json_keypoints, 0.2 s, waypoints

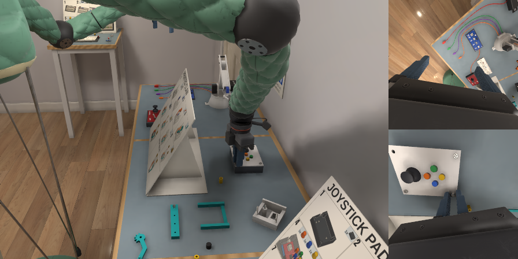R 609 -485 847, 0 0 -100, -43 -90 0, 15. L 906 236 1119, 2 1 -100, 0 -100 -1, 110. Base. Camera -167 -1056 1503, 61 62 -49, 71 -70 0
{"right": {"points": [609.1, -484.8, 967.0, 616.6, -468.8, 847.0, 601.4, -500.7, 847.0]}, "left": {"points": [904.1, 235.2, 1238.8, 905.9, 170.9, 1118.5, 906.2, 300.9, 1119.2]}, "base": [0.0, 0.0, 0.000]}

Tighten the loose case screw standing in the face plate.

{"right": {"points": [609.1, -485.4, 967.2, 608.6, -467.6, 847.2, 609.2, -502.9, 847.2]}, "left": {"points": [903.9, 234.9, 1239.0, 905.6, 170.6, 1118.7, 905.9, 300.6, 1119.4]}}
